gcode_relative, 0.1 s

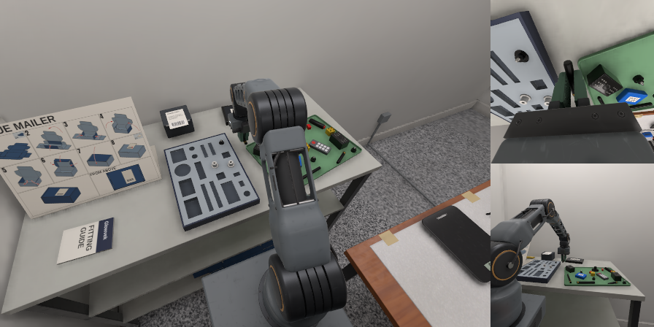R 607 -84 76, 0 0 -100, 0 -100 0, 10. Base. Head -21 50. Camera 12 139 672, 60 -23 -77, -36 -93 0

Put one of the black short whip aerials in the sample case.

G91 G1 X3.9 Y22.7 Z-0.4 A0.0 B0.0 C0.4 S0.0
